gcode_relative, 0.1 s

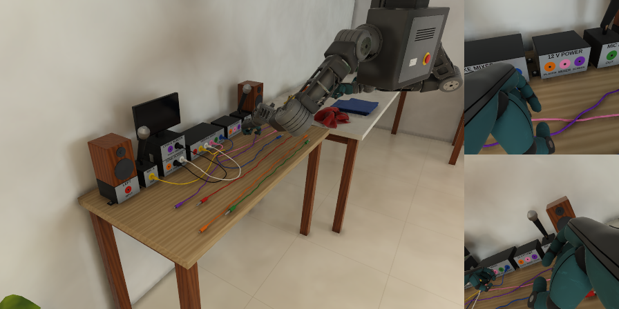R 344 -94 248, 8 90 -44, 99 -2 15, 9, tips 18 30 106, 18 64 108, 7 43 75, -10 40 66. L 494 287 89, 17 -43 -89, -93 -37 0, 8, tips 17 -30 106, 18 -64 108, 7 -43 74, -10 -40 66. Base. Camera -587 1270 726, 70 -55 -46, -62 -78 -1

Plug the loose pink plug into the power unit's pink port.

T1 G91 G1 X0.0 Y0.0 Z0.0 A0.0 B0.0 C0.0 S9.0
T2 G91 G1 X0.0 Y0.0 Z0.0 A0.0 B0.0 C0.0 S8.4
M100 (base) 6.0 -18.3 -2.4
